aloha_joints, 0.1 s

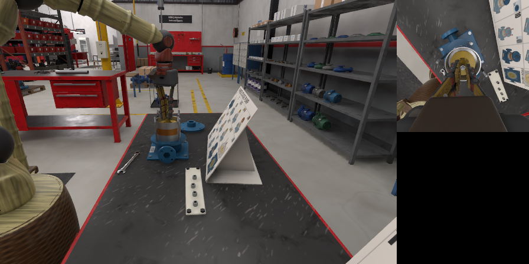R joints -29 6 22 85 0 66 -32, 530 275 176, 1 1 -100, 87 -49 0, 12. Torso joints 48. Camera 552 -614 435, 11 93 -36, 99 -12 1
[-0.501, 0.102, 0.392, 1.477, 0.003, 1.156, -0.565, 0.09, 0.048]

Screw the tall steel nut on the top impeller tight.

[-0.501, 0.104, 0.391, 1.474, 0.003, 1.158, -0.529, 0.00, 0.048]
